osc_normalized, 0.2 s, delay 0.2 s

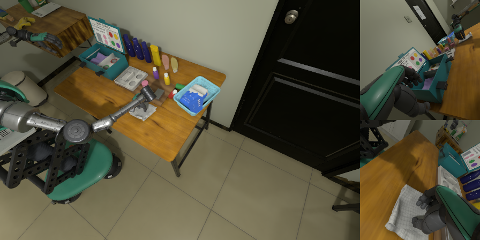R 461 -500 740, 1 0 -100, 19 98 0, 28, tips 15 26 124, 21 68 125, 4 68 126, -12 69 122, -28 70 109. L 541 207 886, 23 -42 -88, -46 75 -48, 50, tips 15 -14 125, 21 -79 125, 4 -79 126, -13 -80 121, -27 -82 109. Base. Camera 98 -1014 1528, 42 30 -86, 47 -88 -7

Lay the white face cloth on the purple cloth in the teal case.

[0.001, 0.000, -0.005, 0.000, 0.000, 0.000, 0.43, 0.000, 0.000, 0.000, 0.000, 0.000, 0.000, 0.000, 0.000, 0.000, 0.000, 0.000, 0.000, 0.000, 0.000, 0.000, -0.100, 0.079, -0.090, -0.117, -0.061, -0.126, -0.04, 0.000, 0.000, 0.000, 0.000, 0.000, 0.000, 0.000, 0.000, 0.000, 0.000, 0.000, 0.000, 0.000, 0.000, 0.000, 0.000, 0.000, 0.000]
